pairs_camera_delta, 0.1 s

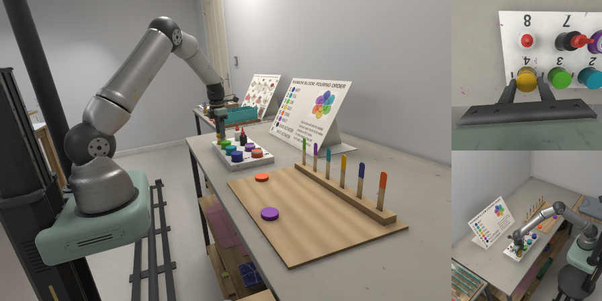R -22 -77 1156, 11 94 33, 35 27 -90, 44. Base. Camera 383, -11 -94 -33

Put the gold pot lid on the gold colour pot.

position x=+0 y=+2 z=+1 grip=-14 | base forward=+0 left=+0 turn_left=+0.0
